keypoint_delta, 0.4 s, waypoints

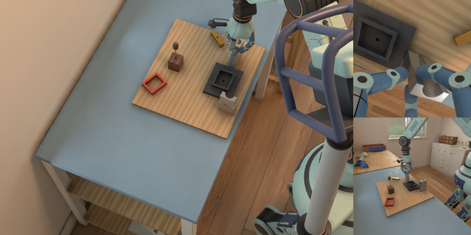R 168 1511 1032, -6 99 -12, 50 14 86, 17, tips 0 -15 145, 15 6 145, -16 7 145. Base. Camera 2392, -2 89 46, 100 2 0

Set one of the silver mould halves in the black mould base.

R487506475516506532501498507t500499500i496501499m504500499
